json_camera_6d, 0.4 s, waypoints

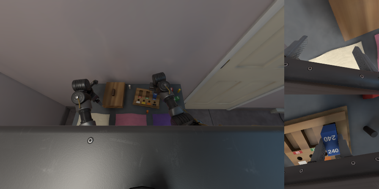R 110 -11 850, 0 45 89, 99 15 -8, 29. L -354 41 776, 0 45 89, 78 56 -28, 110. Base. Head 0 63. Camera 1621, 0 -45 -89
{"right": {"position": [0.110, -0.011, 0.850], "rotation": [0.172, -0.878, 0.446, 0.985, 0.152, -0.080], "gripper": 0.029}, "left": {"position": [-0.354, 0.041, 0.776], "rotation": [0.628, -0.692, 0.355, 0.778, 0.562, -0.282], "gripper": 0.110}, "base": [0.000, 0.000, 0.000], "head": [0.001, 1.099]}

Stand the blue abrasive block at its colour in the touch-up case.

{"right": {"position": [0.111, -0.009, 0.853], "rotation": [0.169, -0.879, 0.447, 0.986, 0.152, -0.075], "gripper": 0.000}, "left": {"position": [-0.354, 0.041, 0.776], "rotation": [0.628, -0.692, 0.355, 0.778, 0.562, -0.282], "gripper": 0.110}, "base": [0.000, 0.000, 0.000], "head": [0.001, 1.099]}
